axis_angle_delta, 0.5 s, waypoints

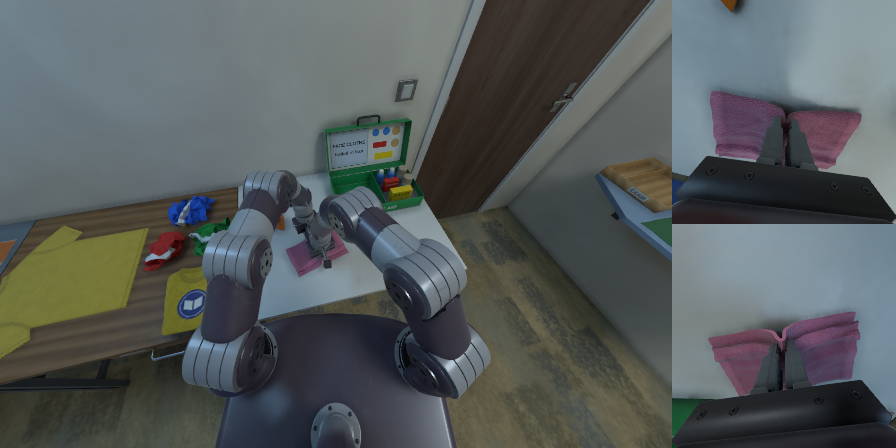R 428 61 48, 10 5 -99, -48 88 0, 11. L 511 109 49, -9 -5 -99, 48 -88 1, 11. Base. Head 0 54. Camera 18 1 837, 58 0 -82, 0 -100 0

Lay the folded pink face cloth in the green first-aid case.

right position: 0.0 0.0 9.0; rotation: -0.20 0.52 0.83 0.9; gripper: 0.8
left position: 0.0 0.0 9.0; rotation: 0.35 0.42 0.84 0.3; gripper: 0.8
base: 0.0 0.0 0.0
head: -0.1 0.0
